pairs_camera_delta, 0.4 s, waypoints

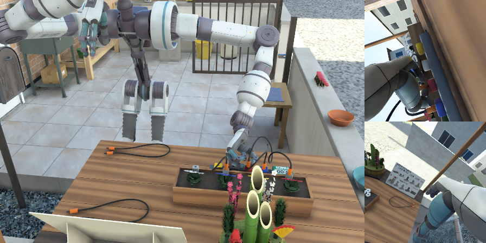R -304 -275 1215, 1 87 49, -19 48 -85, 119, tips 21 -14 152, 30 130 154, 6 130 155. L 273 180 1376, 47 64 -61, 87 -20 46, 12, tips 24 -35 133, 26 -82 135, 9 -54 93. Camera 926, -2 -87 -50

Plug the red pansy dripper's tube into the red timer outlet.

R: position x=+0 y=+0 z=+0 | L: position x=+3 y=-10 z=-5 thumb thumb_x=+0 thumb_y=+0 thumb_z=+0 index index_x=+1 index_y=+0 index_z=+0 middle middle_x=+0 middle_y=+0 middle_z=+0
